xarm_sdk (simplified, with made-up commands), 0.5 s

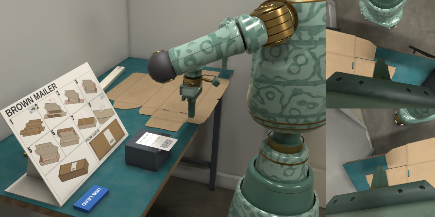R 401 -468 51, 0 1 -100, -11 99 1, 0. L 342 84 51, -1 1 -100, -11 99 1, 0. Base. Camera -146 1273 688, 41 -80 -43, -89 -46 1
right.set_servo_cartesian([401.4, -467.7, 50.8, 179.6, 0.3, -173.7])
right.set_gripper_position(0)
left.set_servo_cartesian([341.6, 84.1, 51.2, 179.4, -0.5, -173.6])
left.set_gripper_position(0)
base.move(0.0, 0.0, 0.0)

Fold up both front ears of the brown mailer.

right.set_servo_cartesian([400.8, -464.3, 35.7, 179.9, 0.5, -173.7])
right.set_gripper_position(2)
left.set_servo_cartesian([341.2, 81.1, 36.3, 179.9, -0.3, -174.0])
left.set_gripper_position(2)
base.move(0.2, -0.2, 0.0)
